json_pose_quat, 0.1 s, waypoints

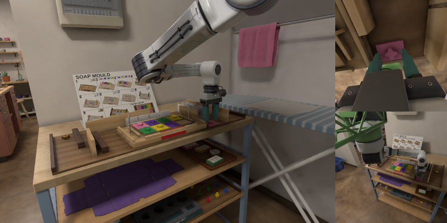R 685 -214 882, 0 0 -100, 1 -100 0, 47. Base. Camera 25 407 1162, 83 -49 -26, -51 -86 -5
{"arm": {"position": [0.685, -0.214, 0.882], "rotation": [0.001, 1.000, 0.004, 0.001], "gripper": 0.047}, "base": [0.000, 0.000, 0.000]}

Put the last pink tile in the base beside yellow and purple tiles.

{"arm": {"position": [0.685, -0.214, 0.868], "gripper": 0.017}}
